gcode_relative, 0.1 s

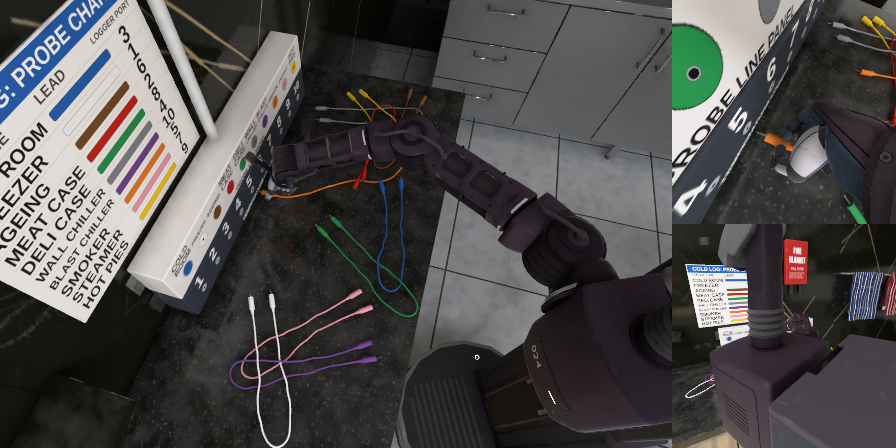R 551 -530 51, 53 20 -83, -38 -81 -44, 1, tips 16 29 90, 15 48 92, 5 37 53, -8 36 47, -18 35 43. Base. Camera 446 63 903, -5 -49 -87, -99 15 -3

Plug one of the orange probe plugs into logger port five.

G91 G1 X3.2 Y-0.8 Z-0.1 A0.0 B0.0 C0.0 S0.0
